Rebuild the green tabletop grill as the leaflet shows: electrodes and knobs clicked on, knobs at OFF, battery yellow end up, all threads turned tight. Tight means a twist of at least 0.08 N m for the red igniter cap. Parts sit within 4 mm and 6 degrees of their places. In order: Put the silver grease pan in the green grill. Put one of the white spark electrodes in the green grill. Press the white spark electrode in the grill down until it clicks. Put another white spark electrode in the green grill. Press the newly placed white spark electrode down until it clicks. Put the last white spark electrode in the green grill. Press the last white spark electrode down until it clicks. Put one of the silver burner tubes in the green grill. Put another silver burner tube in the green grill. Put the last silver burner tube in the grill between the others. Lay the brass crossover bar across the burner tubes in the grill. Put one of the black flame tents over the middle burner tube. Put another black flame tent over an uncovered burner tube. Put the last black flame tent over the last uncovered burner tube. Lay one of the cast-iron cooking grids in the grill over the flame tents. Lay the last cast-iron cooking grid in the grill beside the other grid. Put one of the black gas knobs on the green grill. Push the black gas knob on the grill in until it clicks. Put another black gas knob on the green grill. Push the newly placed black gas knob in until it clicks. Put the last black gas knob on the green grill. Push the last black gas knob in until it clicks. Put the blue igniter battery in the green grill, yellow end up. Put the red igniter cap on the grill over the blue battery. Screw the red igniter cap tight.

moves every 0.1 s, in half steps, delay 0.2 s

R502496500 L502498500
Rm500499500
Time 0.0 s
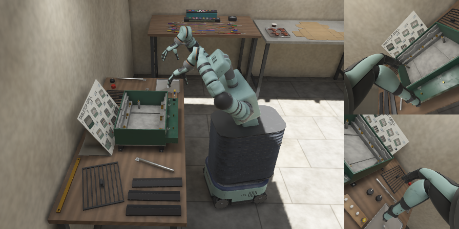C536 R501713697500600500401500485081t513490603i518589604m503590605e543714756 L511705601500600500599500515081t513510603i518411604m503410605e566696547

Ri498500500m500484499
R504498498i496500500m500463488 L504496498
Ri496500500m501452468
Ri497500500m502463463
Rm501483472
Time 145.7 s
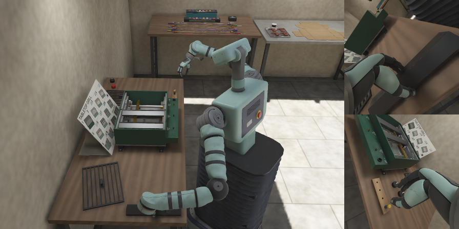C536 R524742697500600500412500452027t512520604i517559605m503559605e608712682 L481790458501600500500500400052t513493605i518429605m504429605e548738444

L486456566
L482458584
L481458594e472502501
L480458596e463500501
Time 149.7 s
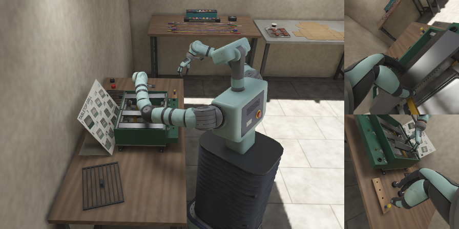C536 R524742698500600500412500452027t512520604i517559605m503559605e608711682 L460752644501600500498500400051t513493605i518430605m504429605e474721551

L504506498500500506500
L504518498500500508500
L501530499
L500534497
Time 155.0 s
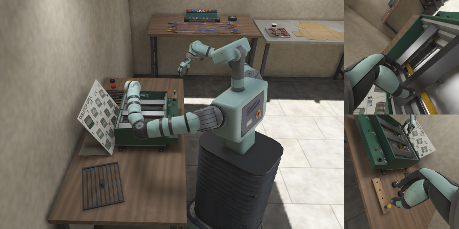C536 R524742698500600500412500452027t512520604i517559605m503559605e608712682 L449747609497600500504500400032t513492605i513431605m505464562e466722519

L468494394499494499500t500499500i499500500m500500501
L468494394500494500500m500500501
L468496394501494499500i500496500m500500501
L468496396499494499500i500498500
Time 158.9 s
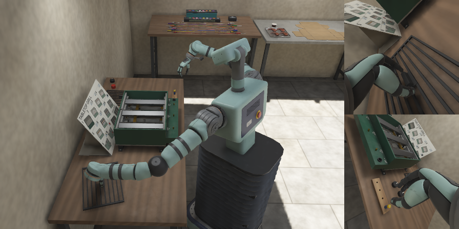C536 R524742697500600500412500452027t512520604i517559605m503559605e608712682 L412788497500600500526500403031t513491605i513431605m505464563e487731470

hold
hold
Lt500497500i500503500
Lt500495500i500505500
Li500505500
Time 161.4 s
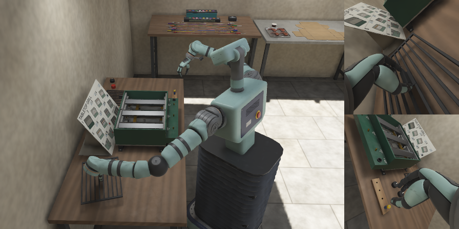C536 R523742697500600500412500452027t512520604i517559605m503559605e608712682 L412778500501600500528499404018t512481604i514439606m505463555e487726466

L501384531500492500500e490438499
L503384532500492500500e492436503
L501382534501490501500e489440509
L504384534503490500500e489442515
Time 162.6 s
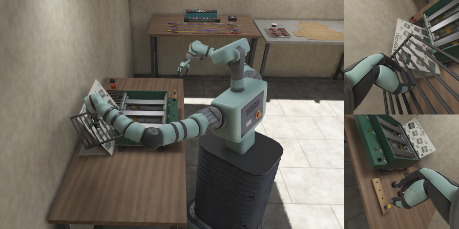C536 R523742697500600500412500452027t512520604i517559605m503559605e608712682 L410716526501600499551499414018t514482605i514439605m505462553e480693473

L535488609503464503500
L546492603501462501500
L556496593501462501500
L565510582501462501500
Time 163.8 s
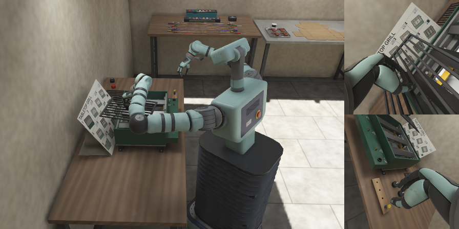C536 R524742698500600500412500452027t512520604i517559605m503559605e608712682 L445732582500600500598500480018t514482605i514439605m505462553e466698503

L546536515500484500500
L526532508501492499500
L510524501e499528507
L503508497
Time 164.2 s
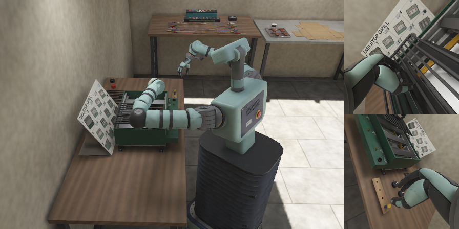C536 R524742698500600500412500452027t512520604i517559605m503559605e608712682 L458743588500600500600500497018t515482605i514440605m505462553e464700513

hold
hold
L503490500
hold
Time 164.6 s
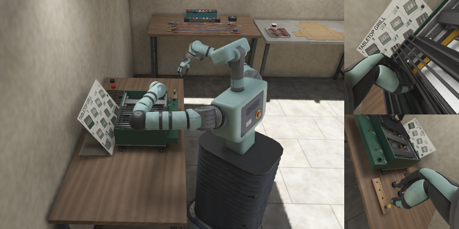C536 R524742698500600500412500452027t512520604i517559605m503559605e608712682 L459748588500600501600500498018t515482605i514440605m505462553e464703514

L500496497
L497502497500502503500
L499504499
L501502499
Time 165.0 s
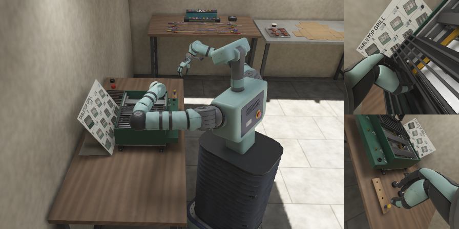C536 R524742698500600500412500452027t512520604i517559605m503559605e608712682 L458748588501600501600499498018t515482605i514440605m505462553e464704514

L503502497
L504502498
L504502498
L503502497
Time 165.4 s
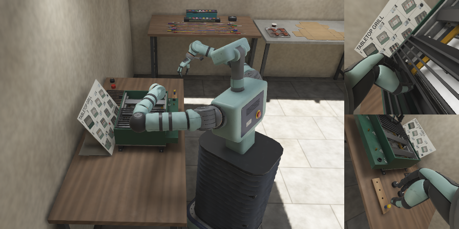C536 R524742698500600500412500452027t512520604i517559605m503559605e608712682 L458751588500600500600500497018t515482605i514440605m505462553e464706514

hold
L501492499
hold
hold
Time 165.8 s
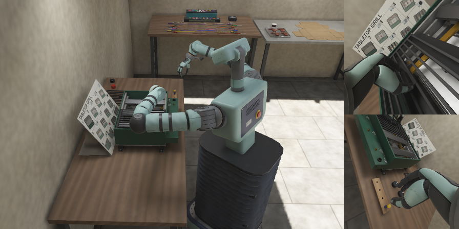C536 R524742698500600500412500452027t512520604i517559605m503559605e608712682 L458753588499600500600501497018t515482605i514440605m505462553e464707513

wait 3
L503492497
hold
hold
L503498497500498500500t501479494i502521493
Lt500493499i500507499
Lt500501500i500499500
L503496497t500501500i500499500
Lt500502500i500499500
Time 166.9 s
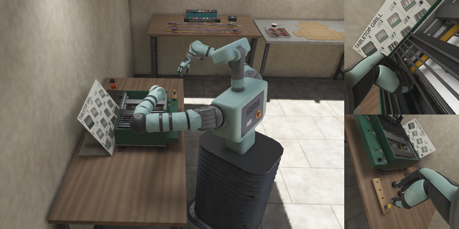C536 R524742698500600500412500452027t512520604i517559605m503559605e608712682 L458753588499600500600501497019t514482605i513439606m505462553e464707514

L501492499t500502500i500499500
L501476499t500507500i500495500m500500501
L500460497500504500500t499508500i500492500m500501505
L490460493500518500500t499506500i500494500m500502506
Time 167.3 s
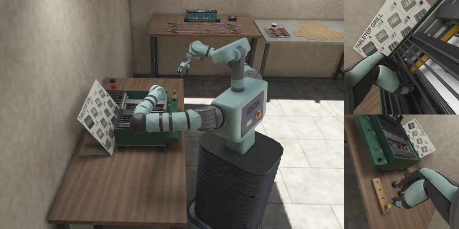C536 R524742698500600500412500452027t512520604i517559605m503559605e608712682 L458752588500600500600500497023t514485605i513436606m505462553e464707514

L478470488500534500500t499502500i500498500m500501506
L463480482500550500500i499501500m500500505
L451486476500564500500
L448486474500570500500
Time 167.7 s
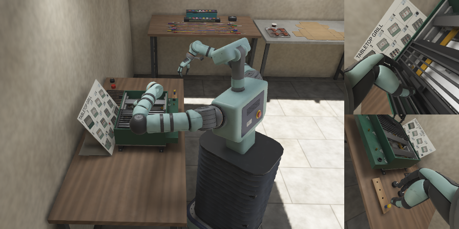C536 R524742698500600500412500452027t512520604i517559605m503559605e608712682 L454746586500600500598500479032t514491605i513430606m505464559e465705508

L450486475500570500500
L450486478500568500500
L454488479501564501500
L464490483501550501500
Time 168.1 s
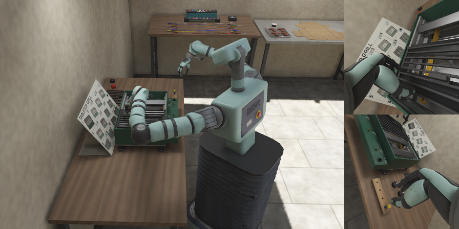C536 R524742697500600500412500452027t512520604i517559605m503559605e608712682 L443743581501600500575499434031t513491605i512431606m505464562e468706493

L475492488501534501500
L490494493501518501500
hold
L503496500
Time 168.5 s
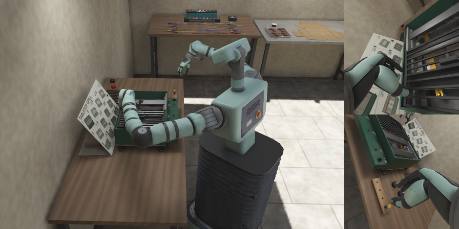C536 R524742698500600500412500452027t512520604i517559605m503559605e608712682 L435742578500600501549500413031t513491605i512431606m505464562e470706488

hold
hold
Rt500497500i500505501m500497498
Rt500488502i499514502m501486489
Rt500477500i497524500m501480475
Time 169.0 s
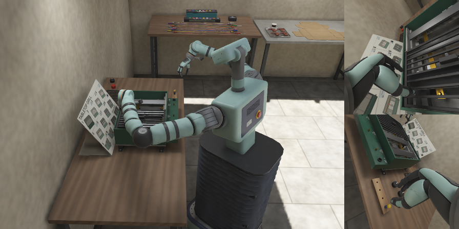C536 R524742698500600500412500452027t512520604i517559605m503559605e608712682 L435742578500600501549501413031t513491605i512431606m505464562e470706488

Rt501474499i496524498m502482463
Rt501480497i497517497m501490472
Rt500489498i498508498m501497485
Rm500499495
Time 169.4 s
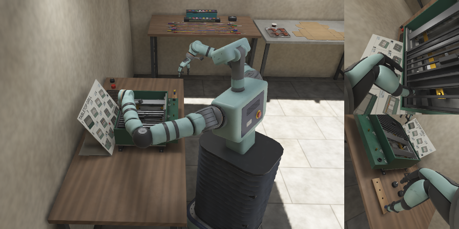C536 R524742698500600500412500452047t512501605i515581606m504539581e608712682 L435742578500600501549501413031t513491605i512431606m505464562e470706488

Rm500500496
Rm500501497
Rm500501498 B500497504
B500492510
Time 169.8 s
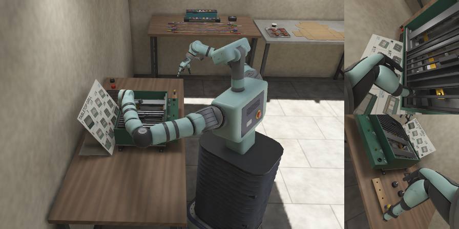C536 R524742698500600500412500452060t512490603i513589604m505536565e608712682 L435742578500600501549501413031t513491605i512431606m505464562e470706488

B501485518
B502479525
B502474532
B502469539
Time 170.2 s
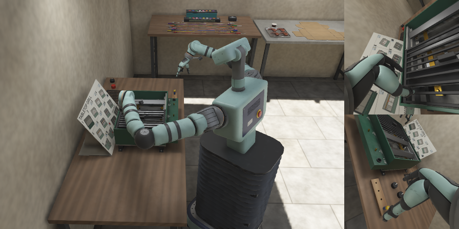C536 R522742697500600500413500450061t512490603i513589604m505537563e606712685 L436742576500600501550501414031t513491605i512431606m505464562e474706487

B503463546
B504458551
B504454557
B504450563
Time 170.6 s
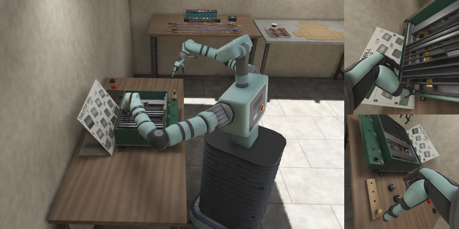C536 R514742699500600500419500441061t512490603i513589604m505537563e598712696 L441742570500600501559501419031t513491605i512431606m505464562e490706485

B505446567
B506443571
B507440574
B507438577
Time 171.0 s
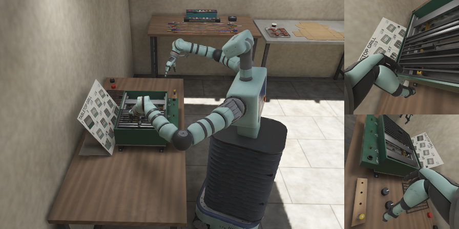C536 R498742700500600500433500426061t512490603i513589604m505537563e583712713 L454742558500600501575501433031t513491605i512431606m505464562e517706485

B507436580
B508435582
B508434582
B508434582
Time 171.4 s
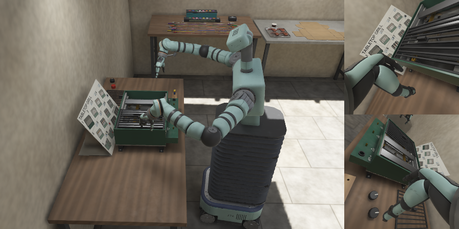C536 R480742697500600500453500412061t512490603i513589604m505537563e559712729 L470742549500600501588501453031t513491605i512431606m505464562e549707492

B507434582
B507435581
B507436580
B507438577
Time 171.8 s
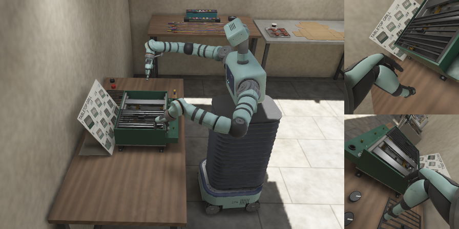C536 R464742690500600500473500404061t512490603i513589604m505537563e531712740 L487742543499600500596501473031t513491605i512431606m505464562e580707508

B507441574
B506444570
B505447566
B505451561
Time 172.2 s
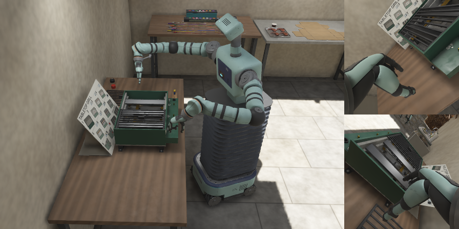C536 R449742679500600500497500400061t512490603i513589604m505537563e502712743 L507742542499600500600501497031t513491605i512431606m505464562e605707529

B505455556
B504459550
B503464544
B502470538
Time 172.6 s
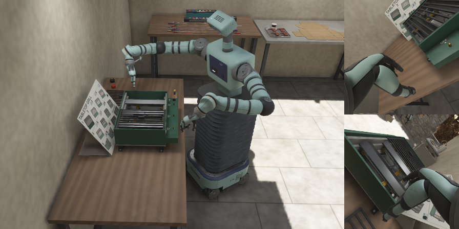C536 R438742666500600500519500402061t512490603i513589604m505537563e479712741 L524742545499600500598501519031t513491605i512431606m505464562e621706550

B501476531
L505498499500500500500 B501481524
B501487516
B500493509
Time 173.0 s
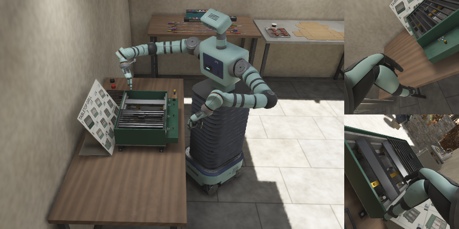C536 R433742658500600500530500405061t512490603i513589604m505537563e466712737 L533742548499600500595501531031t513491605i512431606m505464562e629706565

hold
hold
L506498499
hold
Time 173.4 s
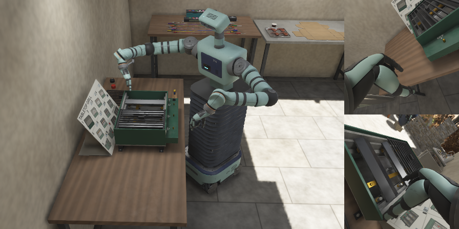C536 R432742656500600500533500406061t512490603i513589604m505537563e462712736 L536742549500600500594500534031t513491605i512431606m505464562e631706569

hold
hold
R495502516500516500500t500504501i500495501
R487508530500536500500t500510501i500490501
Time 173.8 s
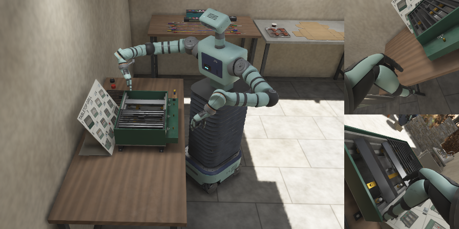C536 R433742656500600500533500406061t512490603i513589604m505537563e462712736 L536742549500600500594500534031t513491605i512431606m505464562e631706569

R482514541500550500500t500511501i500486501
R479518551500560500500t500513500i500486500
R476520554500564500500t500512500i500494500
R475524553500566500500t500505500i500494500
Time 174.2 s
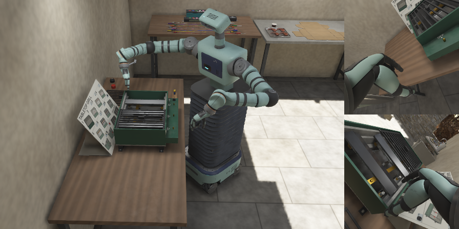C536 R430744661500600500510500401047t513498605i513579605m505537563e463712745 L536742549500600500594500534031t513491605i512431606m505464562e631706569

R475532553500566500500t500502500i500498500
R475540553499566502500t500504500i500494500m500500499
R475548553500566500500t500501500i500499500m500500499
R475554553500566500500t500502500i500497500
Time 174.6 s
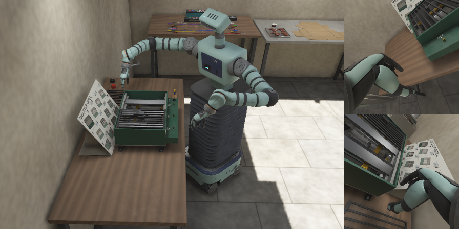C536 R424750672500600500461501408034t513507605i513570605m505537563e466709759 L536742549500600500594500534031t513491605i512431606m505464562e631706569

R476558554500566500500i499501500m500500501
R476560554500568500500i500501500m500500501
R476558551499568502500
R476560551502566501500
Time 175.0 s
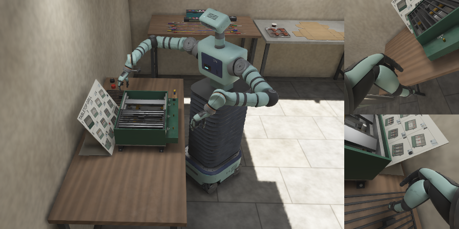C536 R418763684501600500422501438030t512509605i513568605m505537562e469710765 L536742549500600500594500534031t513491605i512431606m505464562e631706569

R476558551502564501500
R476552547500560500500
R484540535500546500500
R490526522502530501500
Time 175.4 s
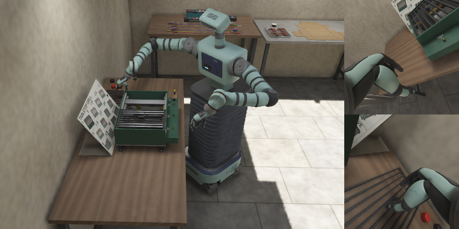C536 R413775694501600500403501477031t512509605i513569605m505537563e469715765 L536742549500600500594500534031t513491605i512431606m505464562e631706569

R497512512502516501500
hold
hold
R502496501
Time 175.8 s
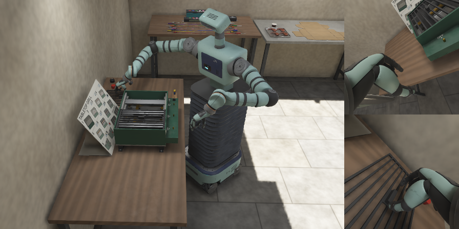C536 R410783701500600500400500508031t512509605i513569605m505537563e469720763 L536742549500600500594500534031t513491605i512431606m505464562e631706569

R502498501
R502510501
R503522499
R504526501
R504522501
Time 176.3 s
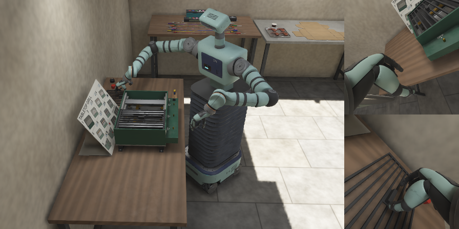C536 R410784701500600500400500508031t512509605i513569605m505537563e469720762 L536742549500600500594500534031t513491605i512431606m505464562e631706569

R504512501
hold
hold
hold
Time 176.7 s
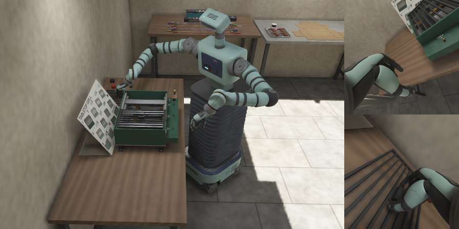C536 R410789701500600500400500508031t512509605i513569605m505537563e470723761 L536742549500600500594500534031t513491605i512431606m505464562e631706569

Rt500505500i500495500
hold
Ri500495500
Rt500504500i500495500
Rt500504500i500496500
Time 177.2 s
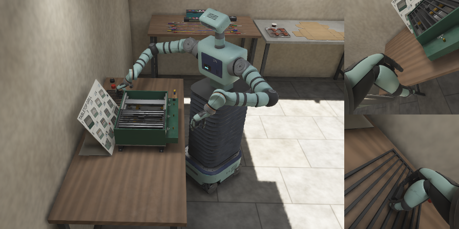C536 R410789701500600500400500508025t513513605i513565605m505537563e470723762 L536742549500600500594500534031t513491605i512431606m505464562e631706569

Rt500504500i500496500
Rt500504500i500501500
Rt501509498i501491498m500500499
Rt502518495i502481495m500500497
Rt502526492i503473491
Rm500500497
Rt502526491i504474491m500500497
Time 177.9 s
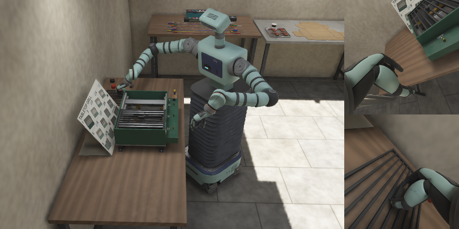C536 R410789701500600500400500508018t513518604i513561605m505537561e470723762 L536742549500600500594500534031t513491605i512431606m505464562e631706569

hold
Rm500500497
hold
R501486498
R501466498t501526492m500500498
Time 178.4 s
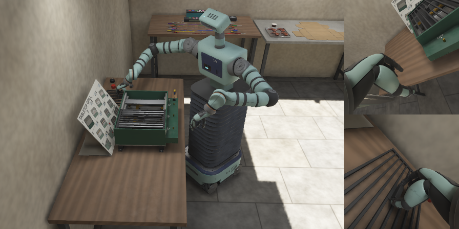C536 R410789701500600500400500508018t514518604i516560605m505537557e470723762 L536742549500600500594500534031t513491605i512431606m505464562e631706569

R500444500
R502424501
R504402501t505526492m500501498
R506390502
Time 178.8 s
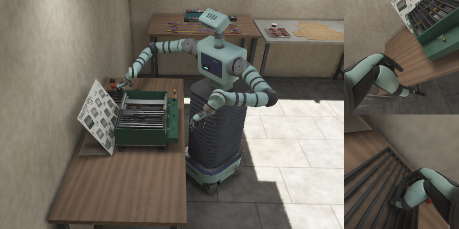C536 R410785701500600500400500508018t511518604i517560605m505537555e469721763 L535742549500600500594500534031t513491605i512431606m505464562e631706569

R504386501
R504384498t507527491
R508384491
R517386482
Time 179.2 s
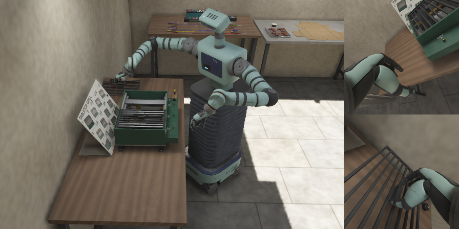C536 R410767701500600500400500508018t511518604i517560605m505538553e469711766 L536742549500600500594500534031t513491605i512431606m505464562e631706569

R526388472e492462480
R538396458e488468471
R544406448500498500500e484476458
R550414439e483480450
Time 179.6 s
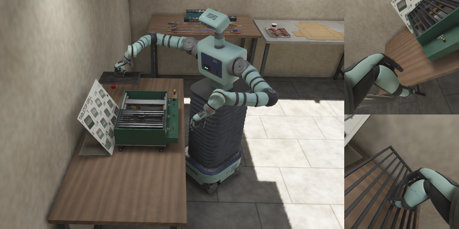C536 R413742697500600500400500508018t514518604i517560605m505538553e468701764 L536742549500600500594500534031t513491605i512431606m505464562e631706569

R554430433e483480443
R562456424500498500500e483486436
R566484422e485494432
R566508422500498500500e487502429
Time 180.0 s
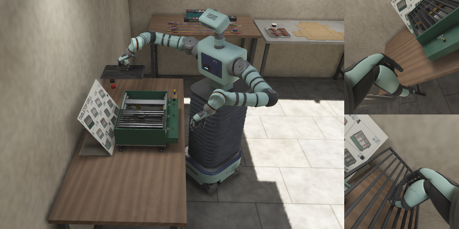C536 R423726684500600500400500507019t514518604i517560605m505538553e465696755 L536742549500600500594500534031t513491605i512431606m505464562e631706569

R565524420498496499500e490510428
R563532422t505527491e492514425
R562532424e496514426
R562532424499498502500e501516422
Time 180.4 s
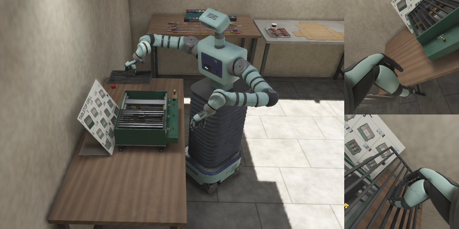C536 R435727669500600500400500506019t515518604i517560605m505538553e462696740 L536742549500600500594500534031t513491605i512431606m505464562e631706569

R562530428e506514422
R557528435498498499500
R550524442498498499500
R541520453
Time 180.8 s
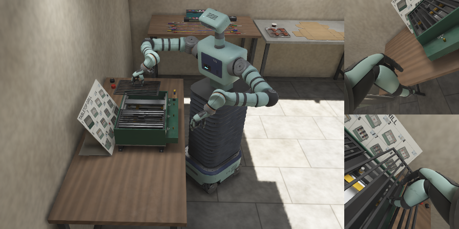C536 R448736651500600500400500504019t517518605i517560605m505538553e462699723 L536742549500600500594500534031t513491605i512431606m505464562e631706569

R527520470500498500500
R515518488t500527491
R504514501
hold
